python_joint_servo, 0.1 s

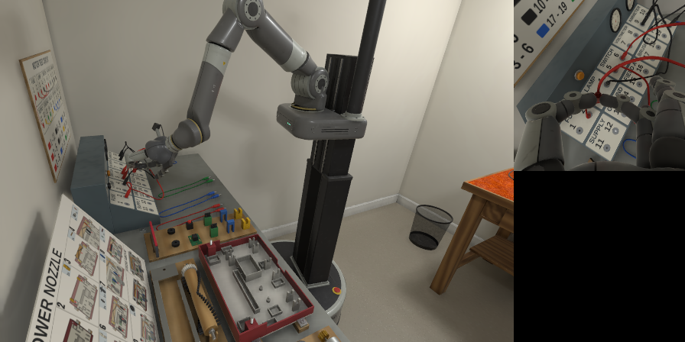R joints -20 51 0 109 75 -50 113, 728 72 182, 73 -37 -58, -65 -63 -43, 4, tips 0 -17 158, 30 95 176, 0 11 161, -30 94 176. Torso joints 919. Base. Camera 566 1036 609, -26 -87 -43, -96 26 6
arm.servo_j([-0.350, 0.890, 0.006, 1.904, 1.301, -0.877, 1.974])
arm.gripper.move(0.004)
arm.move_thumb(0.000, -0.017, 0.158)
arm.move_index(0.030, 0.095, 0.176)
arm.move_middle(0.000, 0.011, 0.161)
arm.move_ring(-0.030, 0.094, 0.176)
torso.move(0.919)
base.move(0.000, 0.000, 0.000)

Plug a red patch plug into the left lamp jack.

arm.servo_j([-0.461, 1.033, -0.039, 1.780, 1.500, -1.062, 1.967])
arm.gripper.move(0.000)
arm.move_thumb(0.000, -0.003, 0.149)
arm.move_index(0.030, 0.094, 0.176)
arm.move_middle(0.000, -0.011, 0.146)
arm.move_ring(-0.030, 0.094, 0.177)
